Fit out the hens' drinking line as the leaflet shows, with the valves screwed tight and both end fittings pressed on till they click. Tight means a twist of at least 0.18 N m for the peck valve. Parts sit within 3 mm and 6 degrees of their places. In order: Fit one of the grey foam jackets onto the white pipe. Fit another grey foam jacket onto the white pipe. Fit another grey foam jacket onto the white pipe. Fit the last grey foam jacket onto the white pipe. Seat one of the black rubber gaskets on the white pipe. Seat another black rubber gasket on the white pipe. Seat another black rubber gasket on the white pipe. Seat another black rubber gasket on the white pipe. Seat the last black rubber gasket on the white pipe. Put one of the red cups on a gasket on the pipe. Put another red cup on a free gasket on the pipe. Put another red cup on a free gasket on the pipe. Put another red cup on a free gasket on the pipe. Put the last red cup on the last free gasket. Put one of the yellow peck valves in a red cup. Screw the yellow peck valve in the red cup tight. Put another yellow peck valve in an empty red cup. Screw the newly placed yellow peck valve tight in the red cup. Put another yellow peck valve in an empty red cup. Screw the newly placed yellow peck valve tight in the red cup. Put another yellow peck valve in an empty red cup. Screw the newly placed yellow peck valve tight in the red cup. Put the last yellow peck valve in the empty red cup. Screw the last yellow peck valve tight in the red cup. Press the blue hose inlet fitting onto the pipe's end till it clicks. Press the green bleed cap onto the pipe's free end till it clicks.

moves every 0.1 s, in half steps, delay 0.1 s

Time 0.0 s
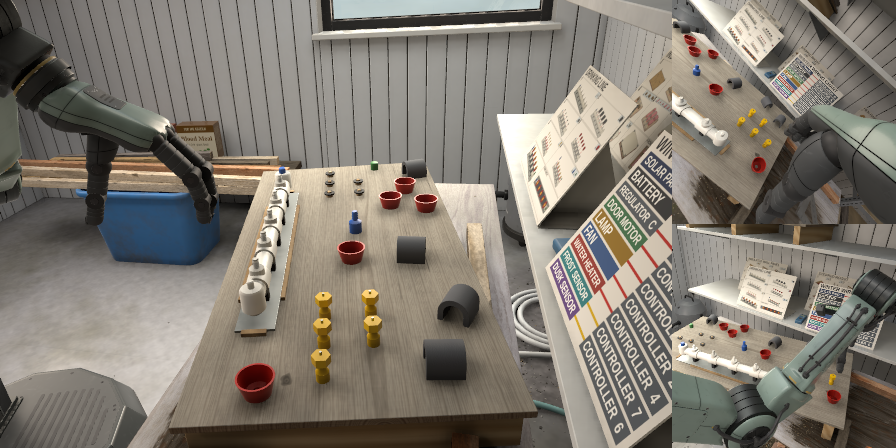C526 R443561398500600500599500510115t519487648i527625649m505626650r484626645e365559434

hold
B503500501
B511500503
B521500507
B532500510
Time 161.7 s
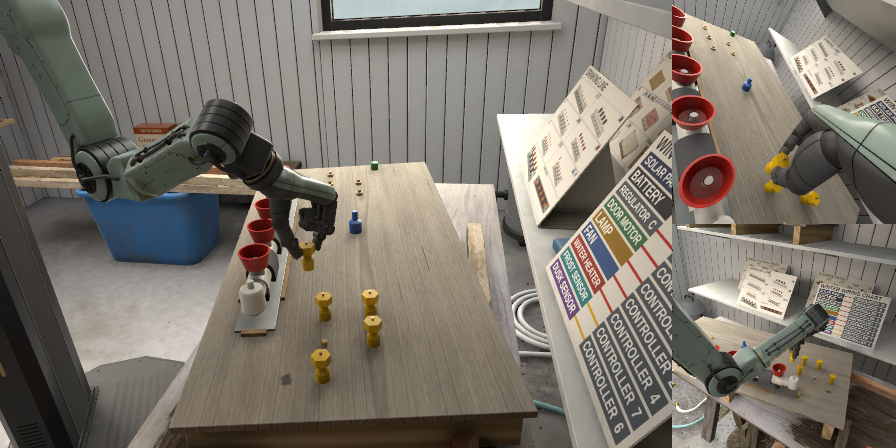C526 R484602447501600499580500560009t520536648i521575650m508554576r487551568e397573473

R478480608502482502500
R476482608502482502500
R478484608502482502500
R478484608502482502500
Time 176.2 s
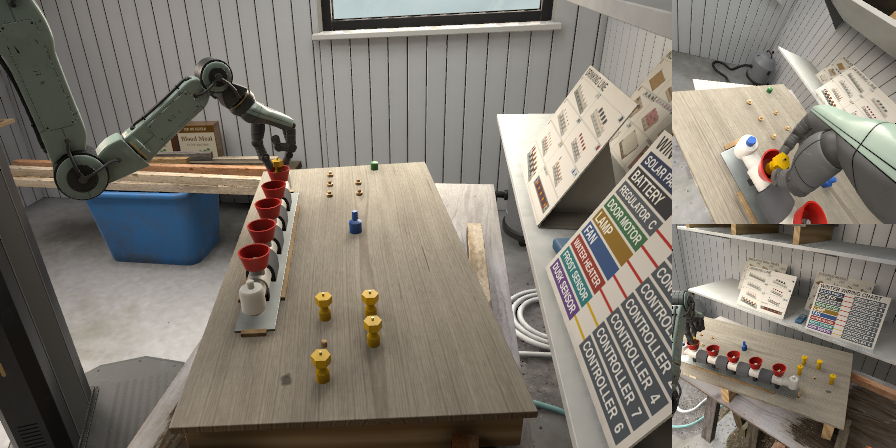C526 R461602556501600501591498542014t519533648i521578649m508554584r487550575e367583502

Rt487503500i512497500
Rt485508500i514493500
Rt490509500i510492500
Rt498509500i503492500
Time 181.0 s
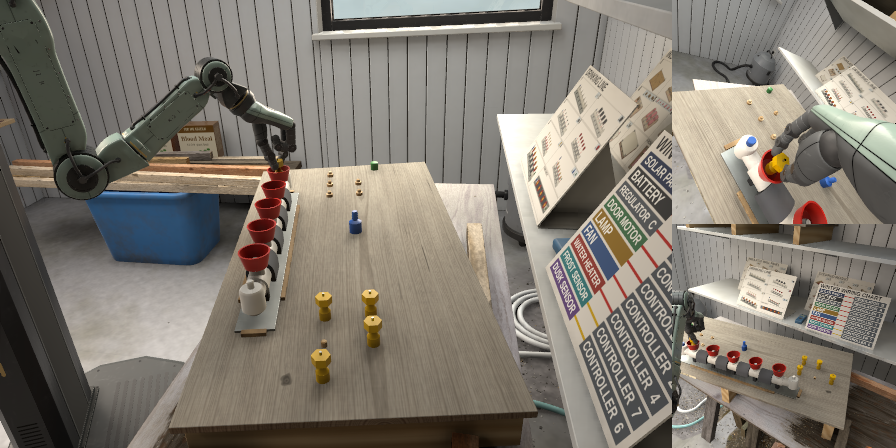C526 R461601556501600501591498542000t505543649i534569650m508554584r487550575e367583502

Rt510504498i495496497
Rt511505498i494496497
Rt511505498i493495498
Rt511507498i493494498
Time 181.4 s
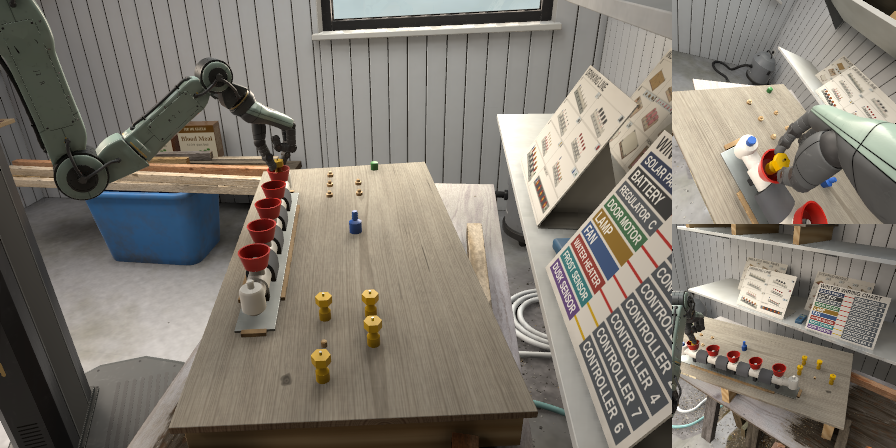C526 R462602556501600501591498542006t510538648i529573650m508554584r487550575e367583502

Rt511508498i495493498
Ri497492498
Rt504500500i498501500
Rt502497500i499504500
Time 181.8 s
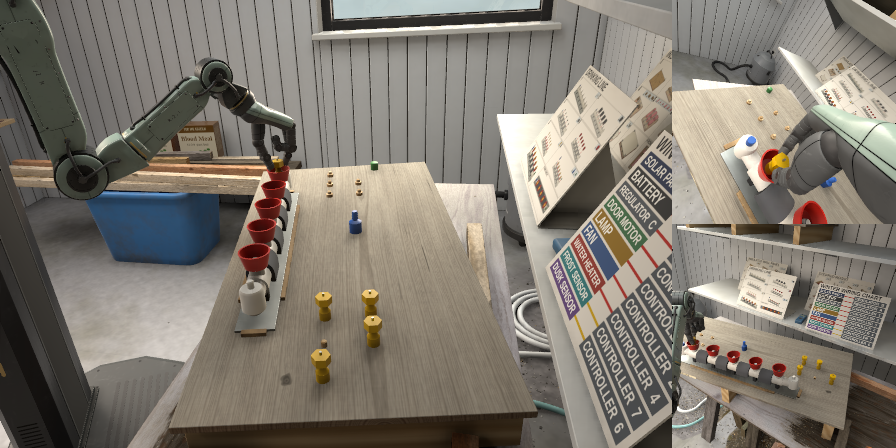C526 R462602555501600501591498542011t518535649i521575650m508554584r487550575e367583502

Rt501497499i501504499
Rt495498499i505502499
Rt488502500i511498500
Rt485507500i514494500
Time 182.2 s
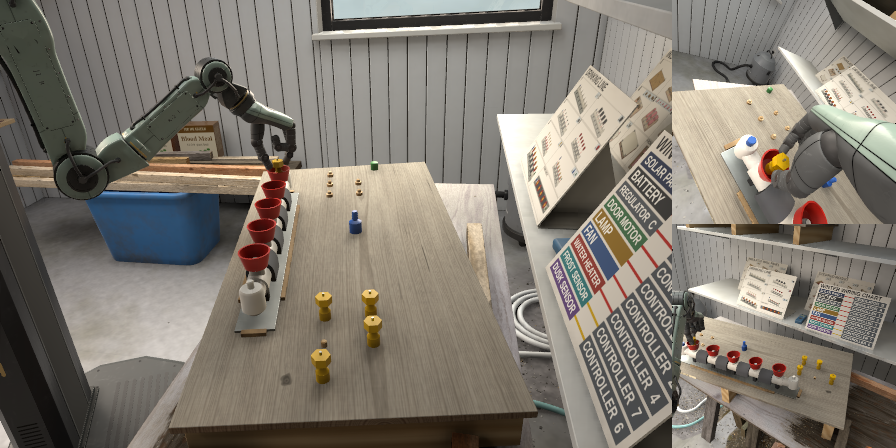C526 R461602556501600501591498542015t515532648i525579649m508554584r487550575e367583502

Rt488509500i512492500
Rt496509500i504492500
Rt503509500i497492499
Rt508509499i494491498
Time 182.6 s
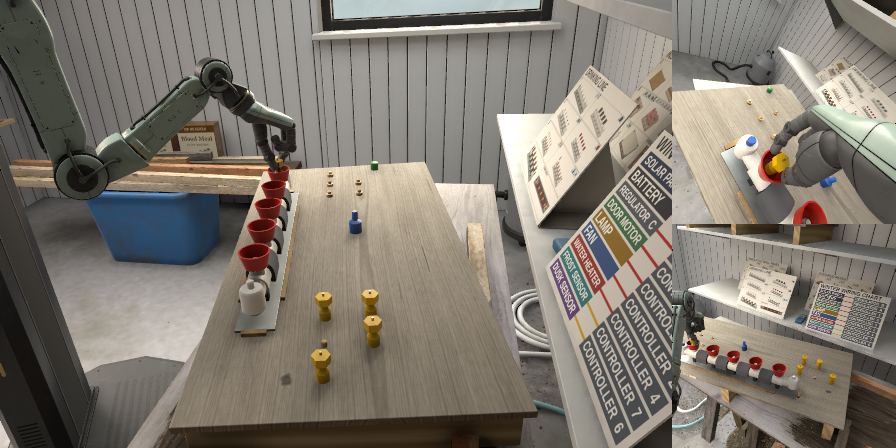C526 R461602556501600501591499542001t502542649i537570650m508554584r487550575e367583502

Rt509505500
Ri496495498
Rt509504499i496495498
Rt509504499i495496498
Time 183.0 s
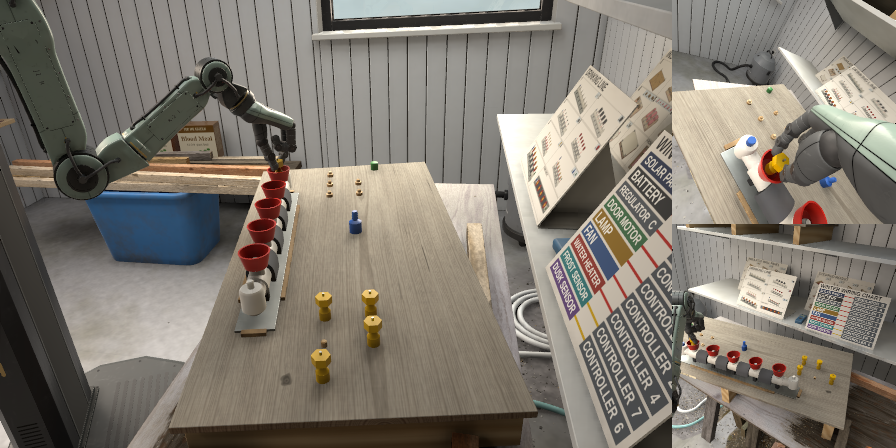C526 R461602556501600501591498542000t505542649i534569650m508554584r487550575e367583502

Rt510504498i494495497
Rt511505498i493495497
Rt512506498i494494497
Rt511507498i494493498
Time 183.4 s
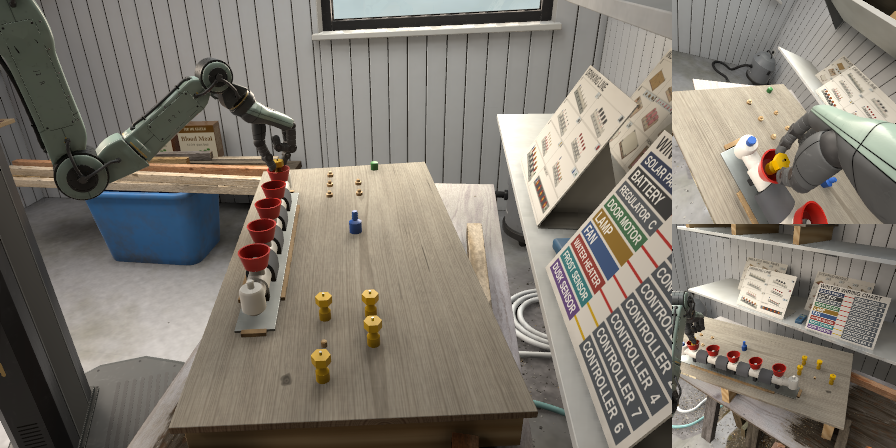C526 R462602556501600501591499542007t511537648i527574650m508554584r487550575e367583502

Rt510509498
Rt505500500i497501500
Rt503498500i499503500
Rt502497499i500504499
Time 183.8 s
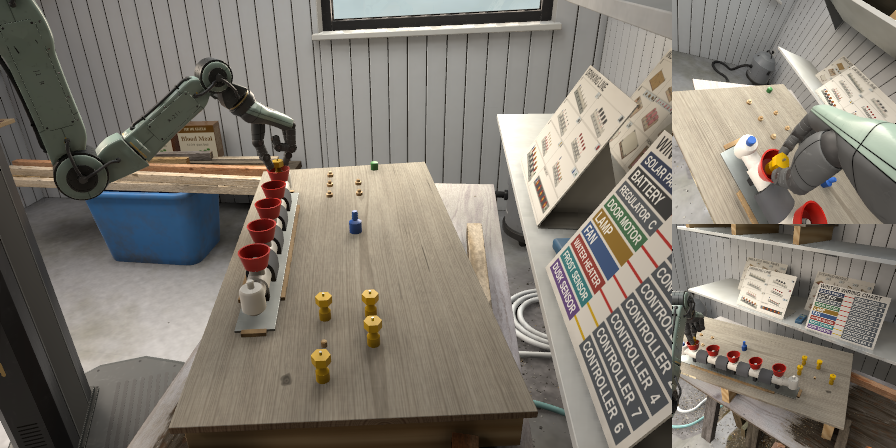C526 R462602555501600501591498542012t518535649i521576650m508554584r487550575e367583502

Rt497498499i503503499
Rt490500500i509500500
Rt486505500i514495500
Rt486508500i513492500
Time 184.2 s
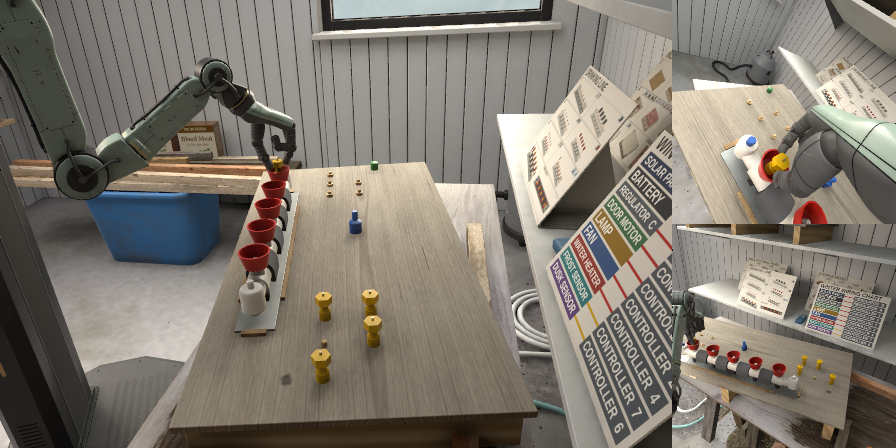C526 R461602556501600501591498542015t512533648i528579650m508554584r487550575e367583502

Rt493509500i507492500
Rt501509500i500492499
Rt506509499i495491498
Rt507508499i494491498
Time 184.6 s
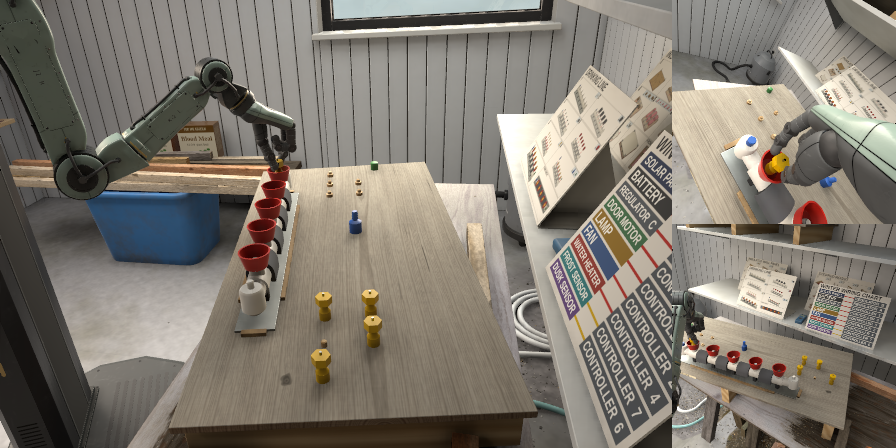C526 R461602556501600500591499542000t503543649i537568649m508554584r487550575e367583502

Rt508505500i496495499
Rt508504500i496495498
Rt509504499i495496498
R500502500t510504499i494496498
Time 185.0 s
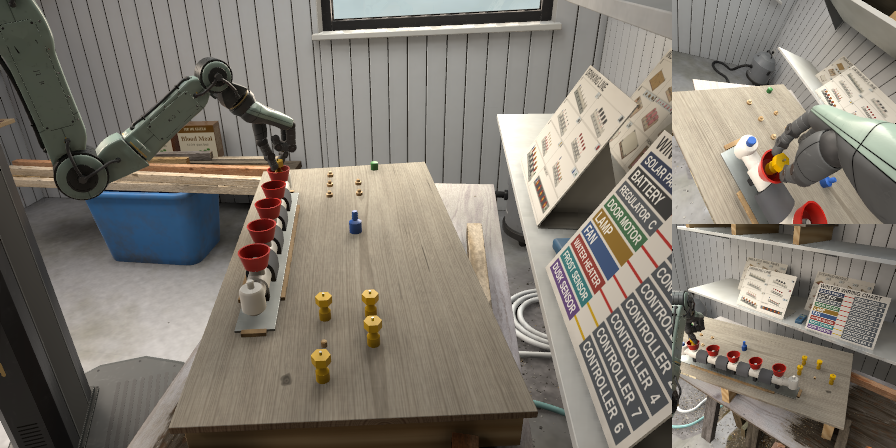C526 R461602556501600501591498542001t506542649i533569650m508554584r487550575e367583502

Rt511505498i494495497
Rt512506498i494495497
Rt511507498i494494498
Rt511508498i495493498
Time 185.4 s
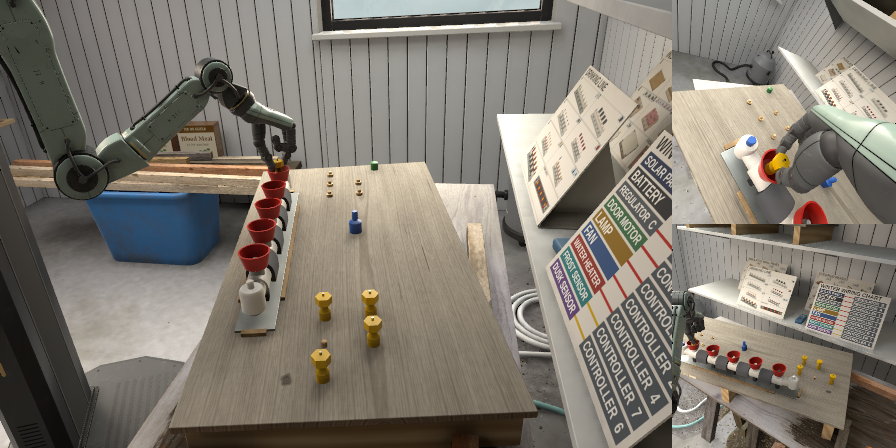C526 R462602556501600501591498542008t512537649i526574650m508554584r487550575e367583502

hold
Rt504499499i498502499
Rt502496499i499505499
Rt500497500i501504500
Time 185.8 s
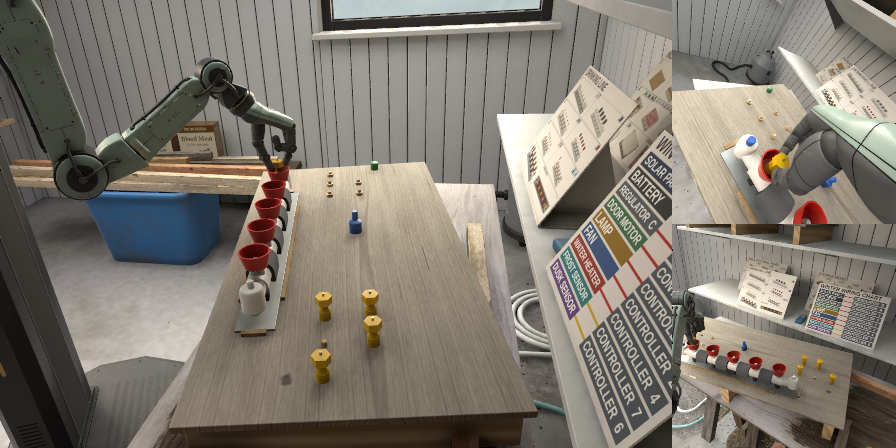C526 R462602555501600501591498542012t518534648i521577650m508554584r487550575e367583502

Rt494499500i507501500
Rt487503500i512497500
Rt485508500i514493500
Rt490509500i510492500
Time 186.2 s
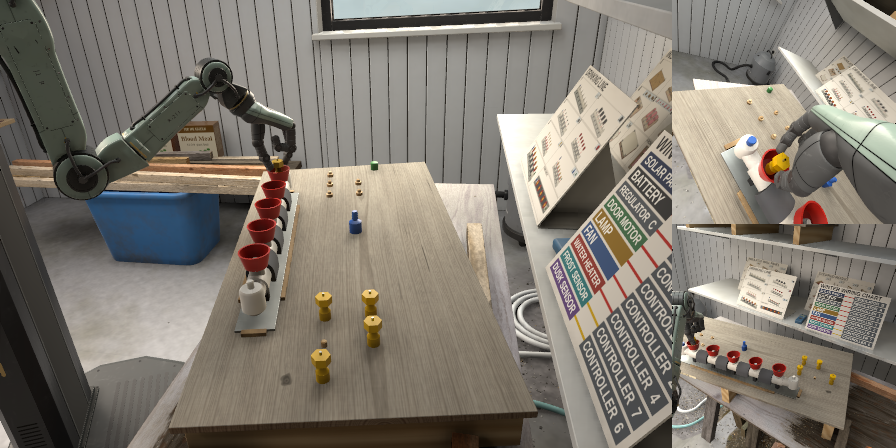C526 R461602556501600501591499542013t509534648i531577649m508554584r487550575e367583502

Rt498509500i503492500
Rt505509499i497491498
Rt507509499i494491498
Rt508505500i496494499
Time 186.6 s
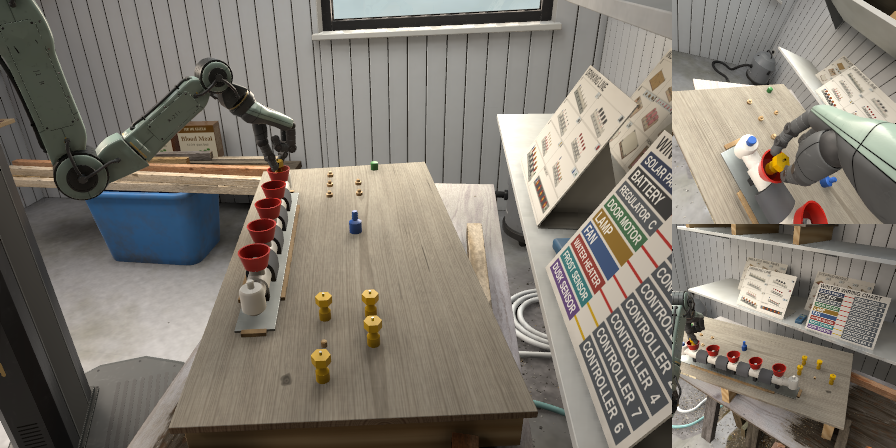C526 R461602556501600500591499542000t504543648i536568649m508554584r487550575e367583502

Ri496495499
Rt509504499i496496498
Rt509504498i494496497
Rt511505498i494496497
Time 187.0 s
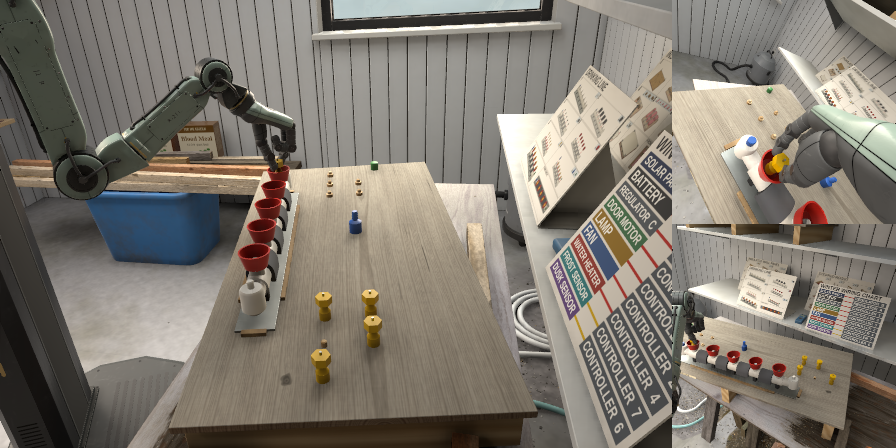C526 R461602556501600501591498542002t507541649i533570650m508554584r487550575e367583502

Rt511506498i493495497
Rt511507498i494494498
Rt511508498i495493498
Ri496492498
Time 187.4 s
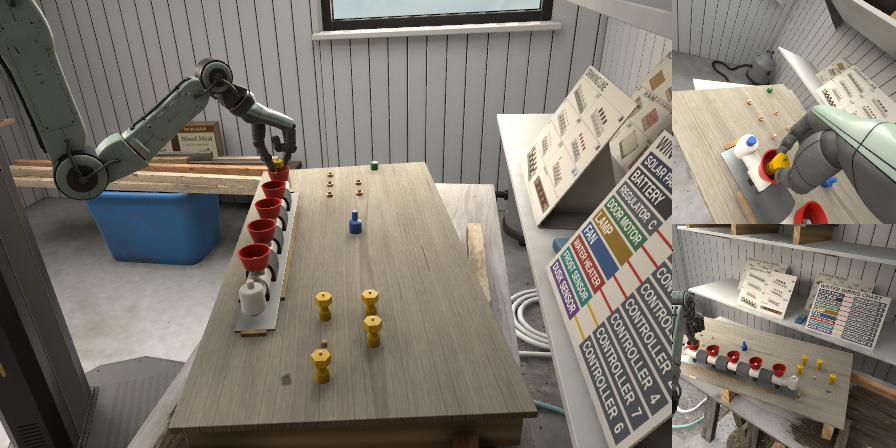C526 R462602556501600501591498542009t514536649i525575650m508554584r487550575e367583502

Rt504500500i497501500
Rt502497499i499504499
Rt501497499i500504499
Rt497498500i504502500
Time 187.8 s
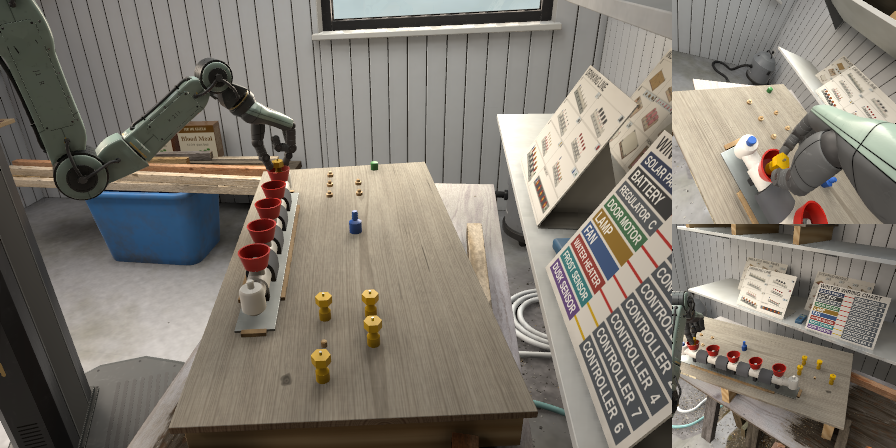C526 R461602556501600501591498542013t518534648i521578650m508554584r487550575e367583502

Rt490501500i510499500
Rt485506500i514494500
Rt487509500i513492500
Rt494509500i506492500
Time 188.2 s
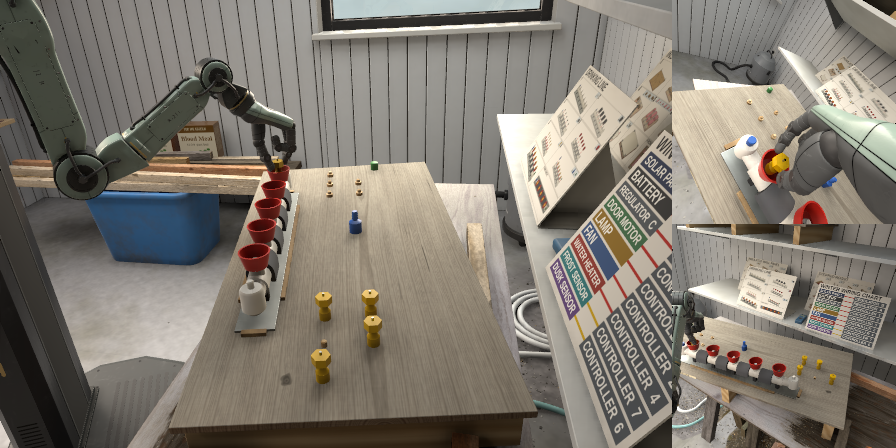C526 R461602556501600501591498542010t505536648i534575650m508554584r487550575e367583502

Rt502509500i499492499
Rt507509499i494491498
Rt509506500
hold
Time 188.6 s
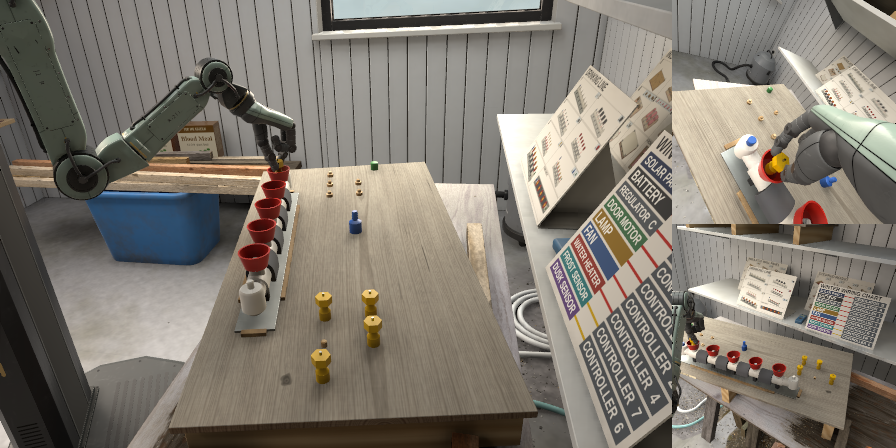C526 R461602556501600501591499542000t504544648i535568650m508554584r487550575e367583502

Rt508504499i496495498
Rt509504499i495496498
Rt511504498i494496497
Rt511505498i493496497
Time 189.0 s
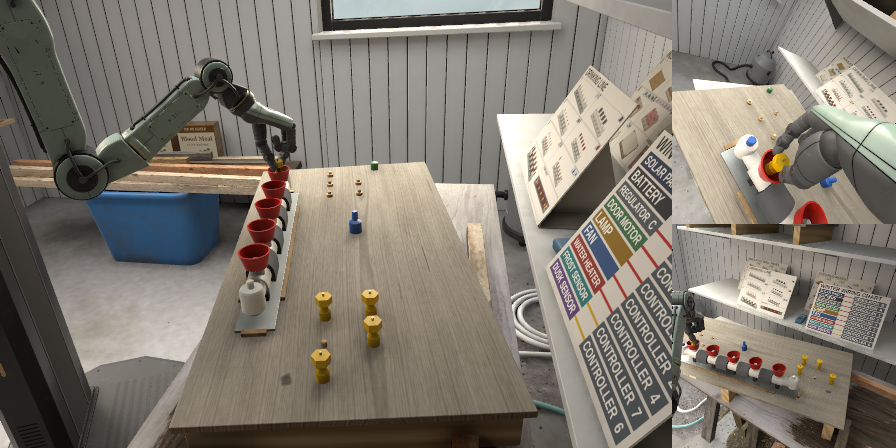C526 R462602556501600501591498542003t507540649i532571650m508554584r487550575e367583502

Rt512506498i494495498
Rt511507498i494494498
Rt510508498i495493498
Rt505500500i496500500
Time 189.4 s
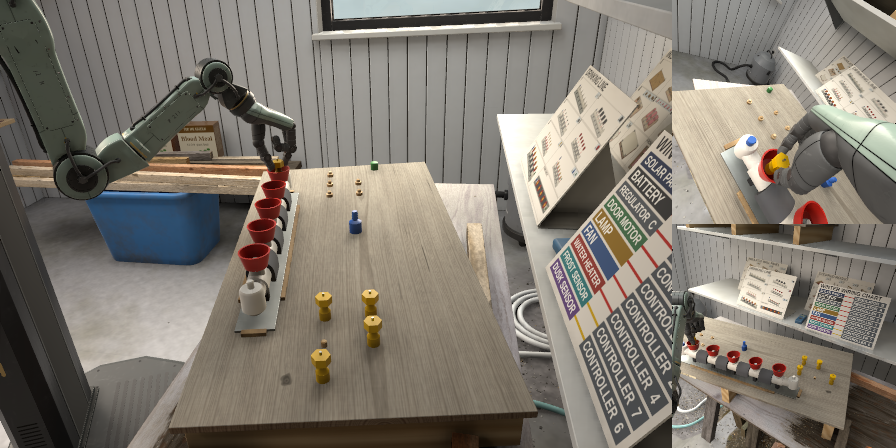C526 R462602556501600501591498542010t515536649i523575650m508554584r487550575e367583502

Rt503499500i498503500
Rt502497500i500504500
Rt499497499i503503499
Rt492500500i508501500
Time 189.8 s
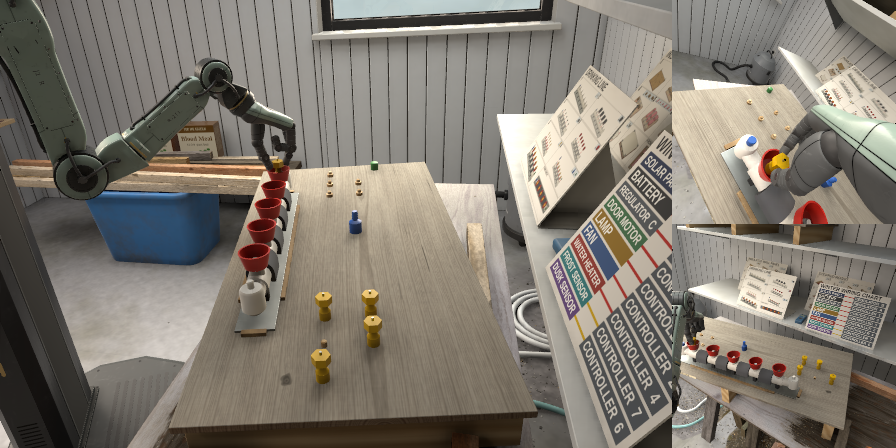C526 R461602556501600501591498542014t519533649i521578650m508554584r487550575e367583502

Rt486504500i513496500
Rt485508500i513492500
Rt491509499i508492499
Rt499509499i501492499
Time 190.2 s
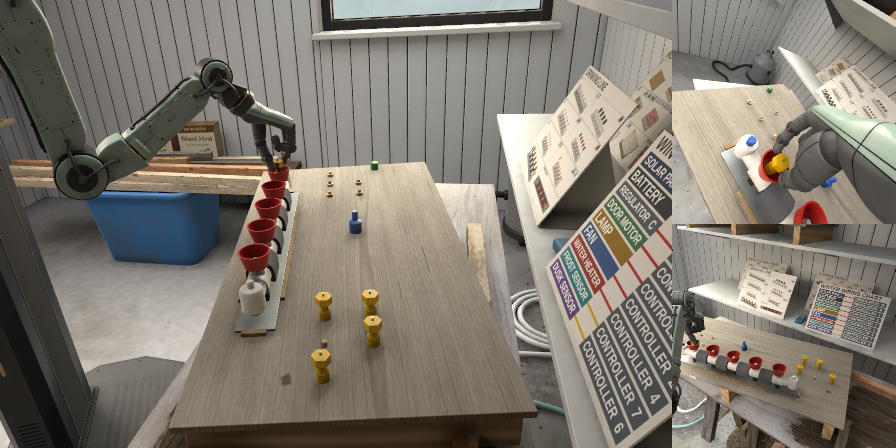C526 R461602556501600501591499542007t503537649i536573650m508554584r487550575e367583502

Rt506509500i496492499
Rt508509499i495491498
Rt508505500i496494499
Rt508504500i496495498
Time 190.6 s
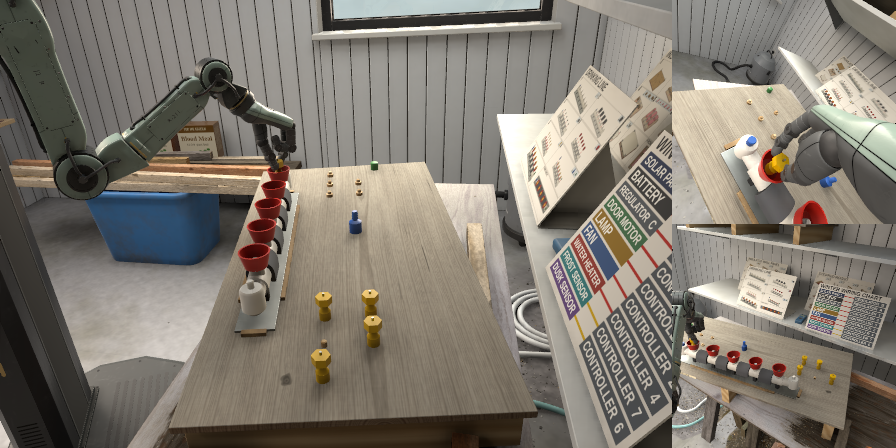C526 R461602556501600501591498542000t504544648i535568650m508554584r487550575e367583502

Rt509504500i495496498
R500502500t510504499i494496498
Rt511504498i494496497
Rt512505498i494495497
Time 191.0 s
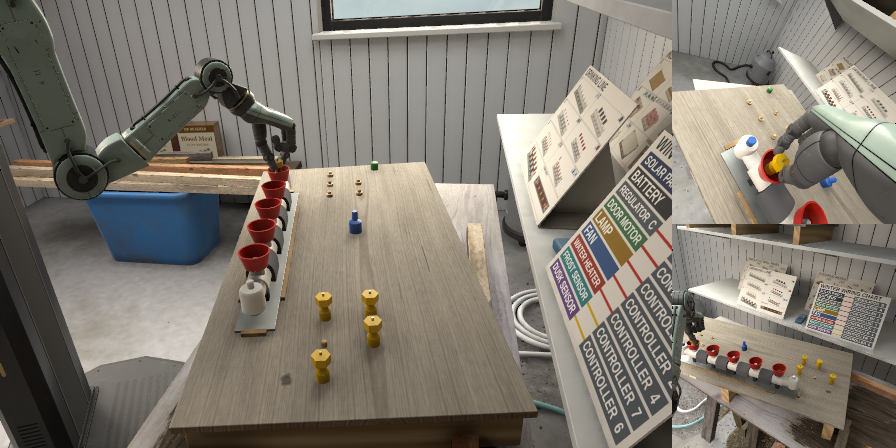C526 R461602556501600501591498542004t507540649i530572650m508554584r487550575e367583502

Rt512506498i494494497
Rt511508498i495493498
Rt509509498
Rt504499500i498501500
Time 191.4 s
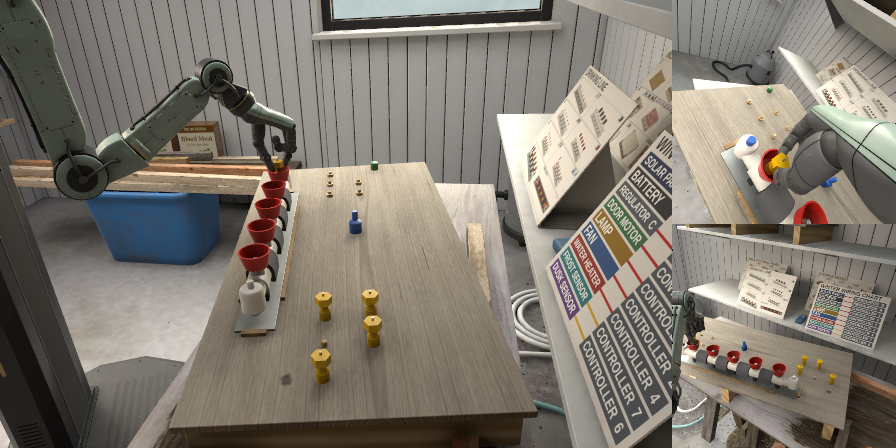C526 R462602555501600501591498542010t516536649i522575650m508554584r487550575e367583502

Rt503497500i499504500
Rt501497500i500504500
Rt495499500i505502500
Rt488502500i511498500
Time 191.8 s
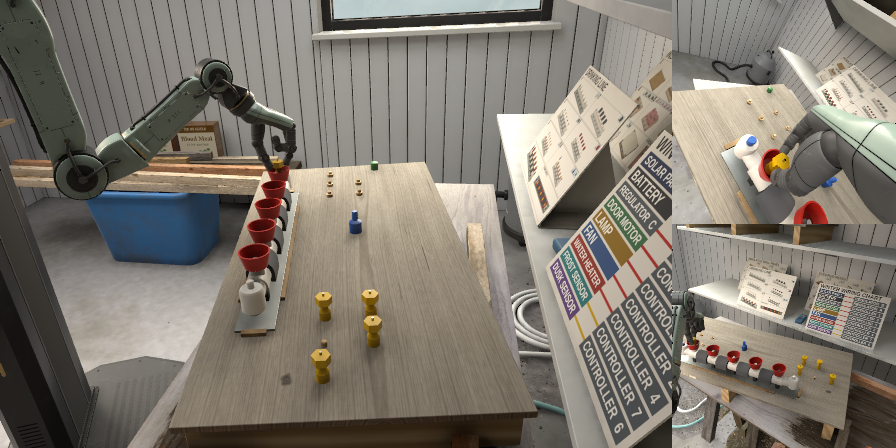C526 R461602556501600501591499542015t518533649i522579650m508554584r487550575e367583502

Rt485507500i514494500
Rt488508499i512492499
Rt496509499i504492499
Rt504509499i498492498
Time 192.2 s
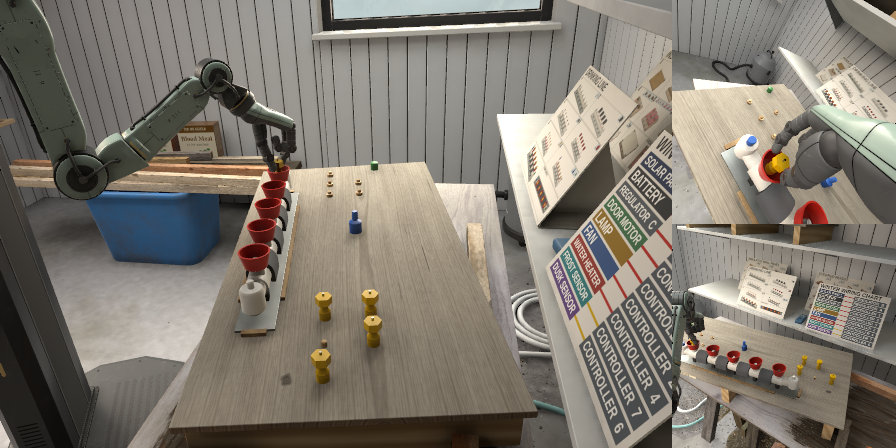C526 R461602556501600501591499542005t502539648i538572650m508554584r487550575e367583502

Rt508509499i495491498
Rt508505500i495494499
Rt508504500
Rt508504499i495495498
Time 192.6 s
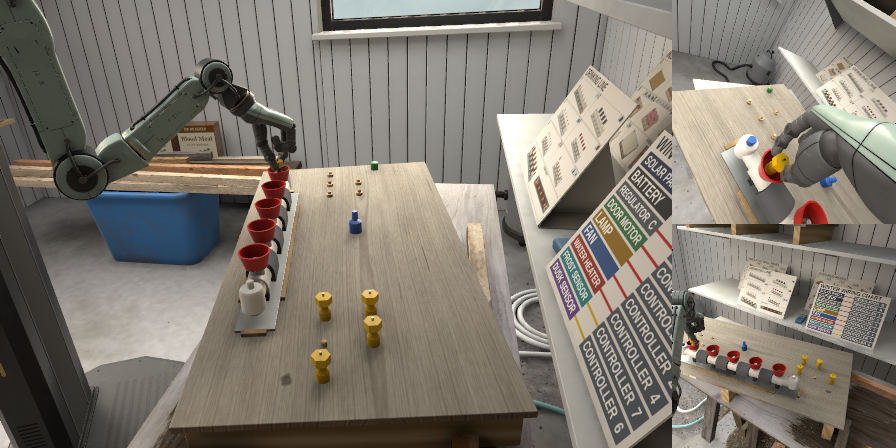C526 R461602556501600501591498542000t505543648i535569650m508554584r487550575e367583502

Rt509504499i495496498
Rt510505499i494496498
Rt512505498i494496497
Rt512506498i494495497
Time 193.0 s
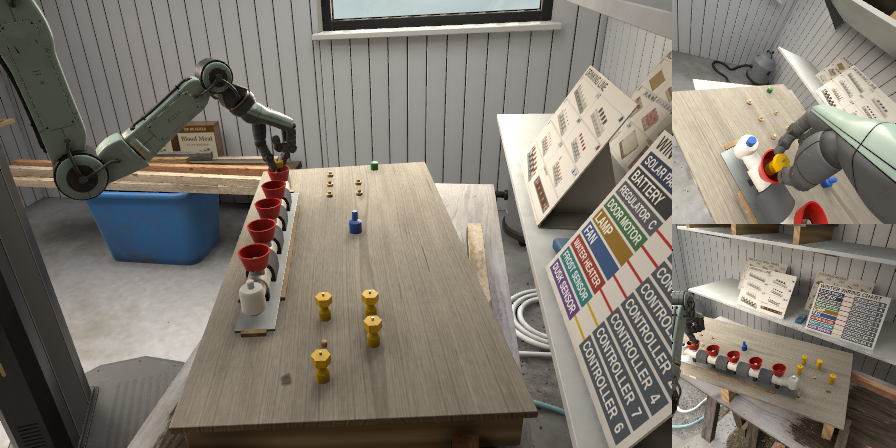C526 R462602556501600501591498542005t509539649i529572650m508554584r487550575e367583502

Rt511508498i494493498
Rt510509498
Rt505500500i497501500
Rt503498499i499503499
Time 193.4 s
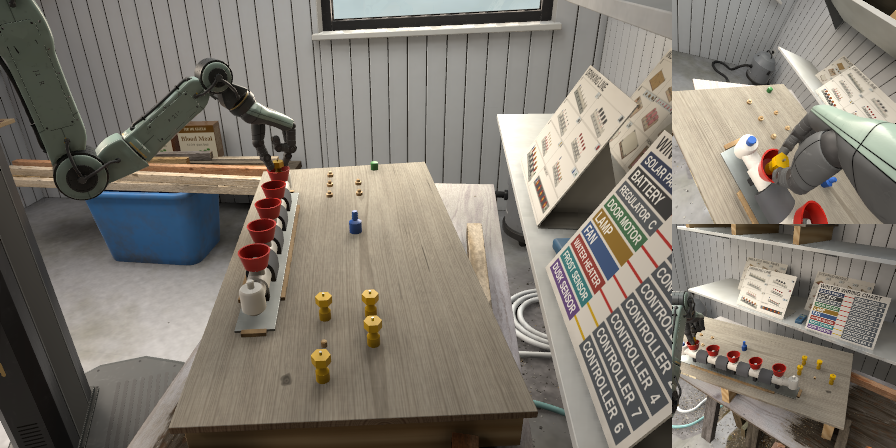C526 R462602555502600501591498542010t517535649i521575650m508554584r487550575e367583502

Rt502496499i500504499
Rt497498500i503503500
Rt491501500i509500500
Rt485506500i513495500
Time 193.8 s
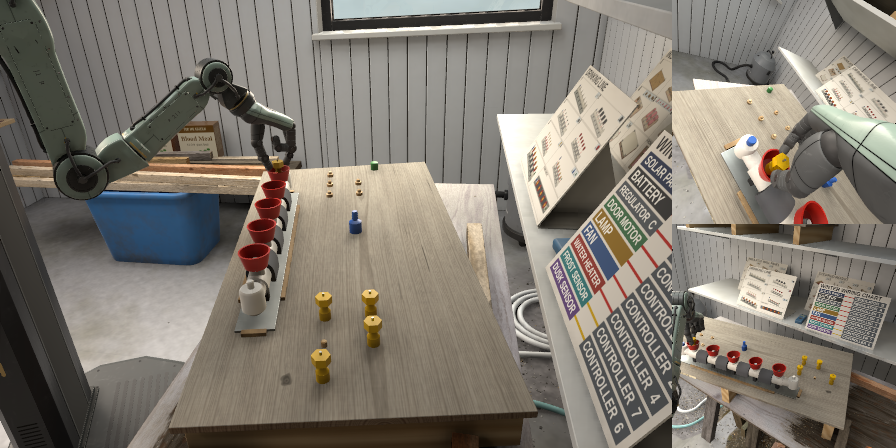C526 R461602556501600501591498542016t517532648i523579650m508554584r487550575e367583502

Rt486508500i513492500
Rt492508500i507492500
Rt501509500i500492499
Rt507510499i496491498
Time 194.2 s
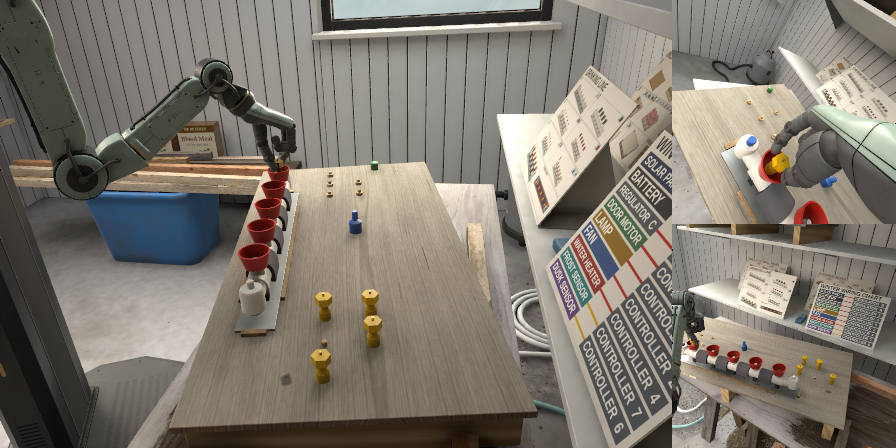C526 R461602556501600501591499542003t502541649i538571650m508554584r487550575e367583502

Rt508509499i495492498
Rt508505500i496495499
Rt508504499i495495498
Rt509504499i495496498
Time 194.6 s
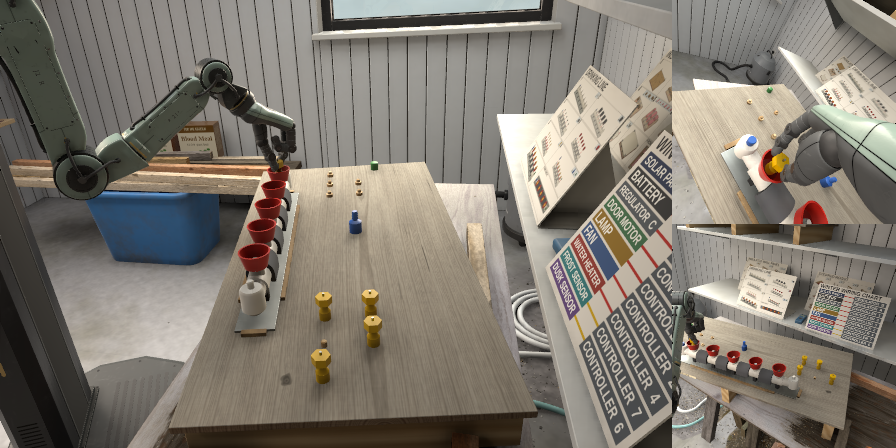C526 R461602556501600501591498542000t505543649i534569650m508554584r487550575e367583502

Rt510504499i494496498
Rt511505498i494496497
Rt512506498i494495497
Rt511507498i494494498
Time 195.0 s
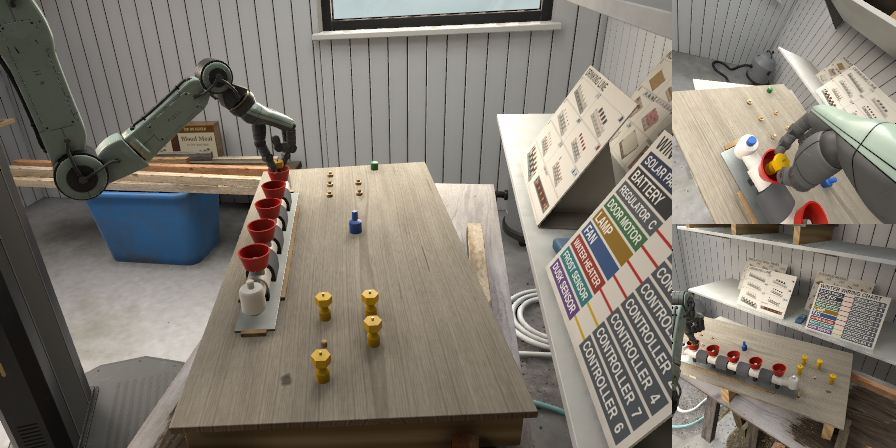C526 R462602556501600501591498542007t510538649i528573650m508554584r487550575e367583502

Rt510508498i495493498
Rt509509498
Rt504499500i499502500
Rt502496499i500505500
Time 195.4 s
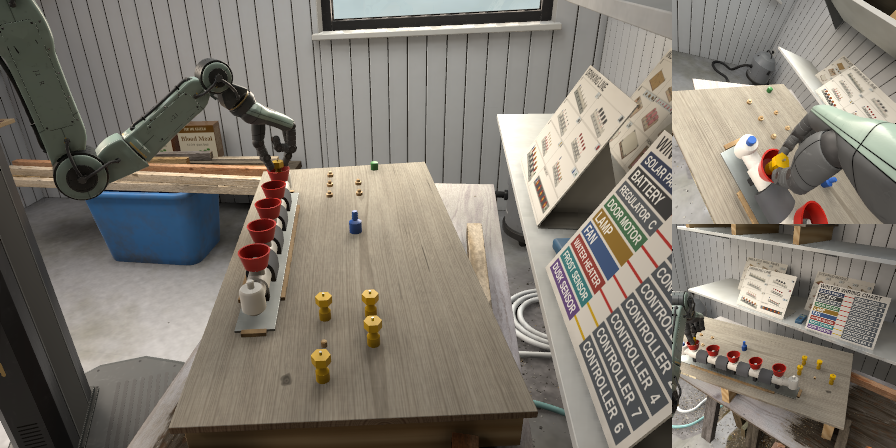C526 R462602555501600501591498542011t518535649i521575650m508554584r487550575e367583502

Rt500497499i501504499
Rt493499500i506501500
Rt487504500i512497500
Rt485508500i514493500
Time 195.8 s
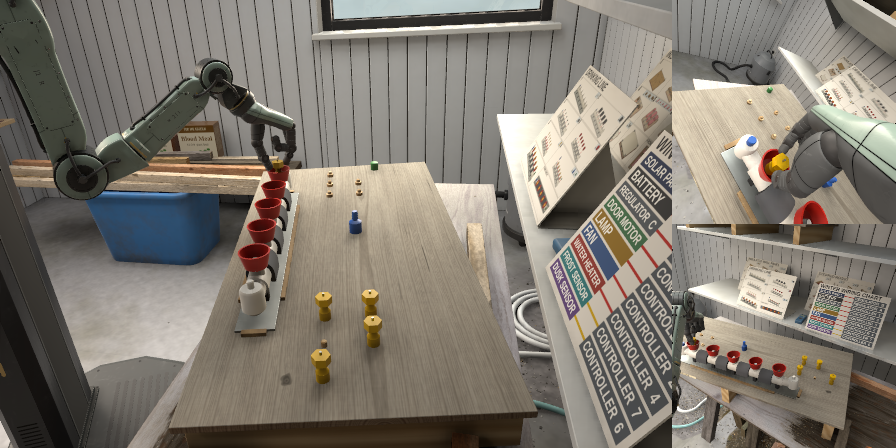C526 R461602556501600501591498542015t514532649i526579650m508554584r487550575e367583502

Rt490509500i510492500
Rt498508500i503492500
Rt505509499i497491498
Rt508509499i494491498
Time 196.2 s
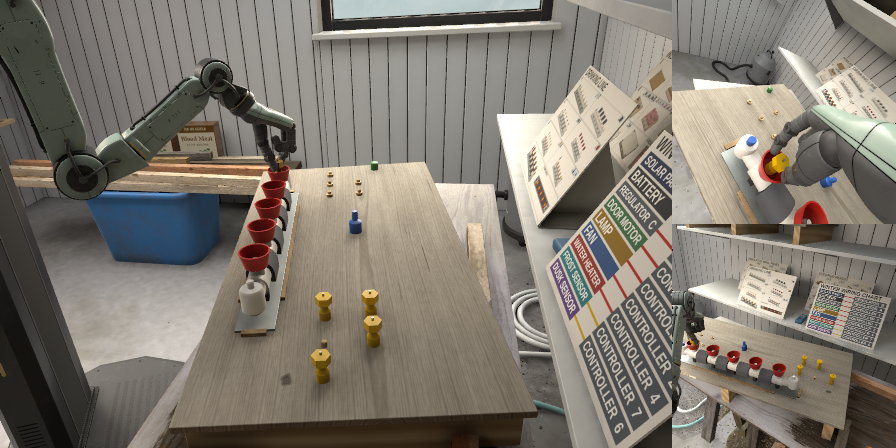C526 R461602556501600501591499542000t503542649i537569650m508554584r487550575e367583502

Rt508505500i495494499
R500500500i496495498
Rt509504499i496496497
Rt510504498i495496497
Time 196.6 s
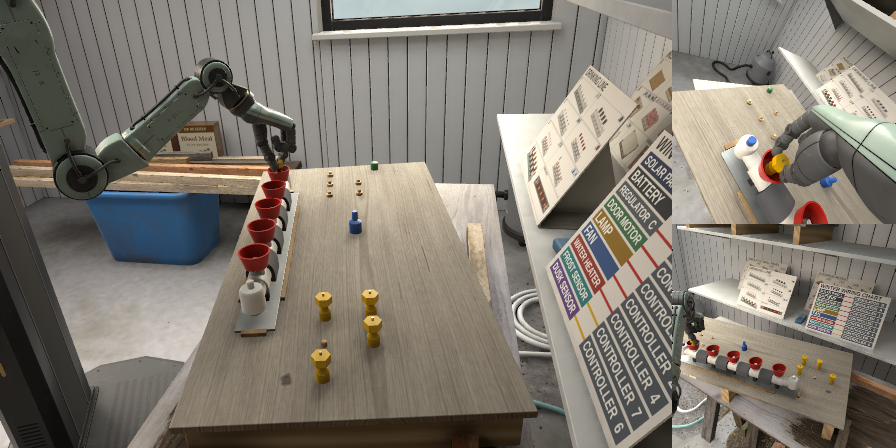C526 R461602556501600501591498542000t505542649i534569650m508554584r487550575e367583502

Rt511504498i494496497
Rt511505498i493495498
Rt511507498i493494498
Rt510508498i494493498
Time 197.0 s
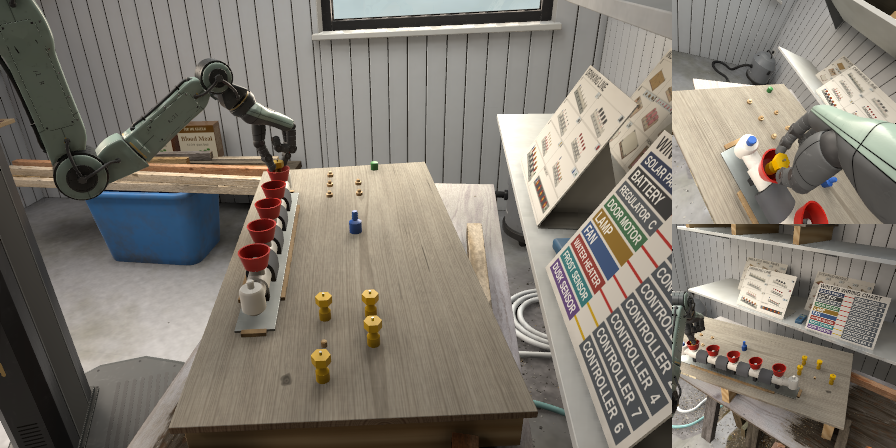C526 R462602556501600501591498542008t512537648i527574650m508554584r487550575e367583502

Rt509509498
Rt504500500i498501500
Rt502497500i499504500
Rt501497499i500504499
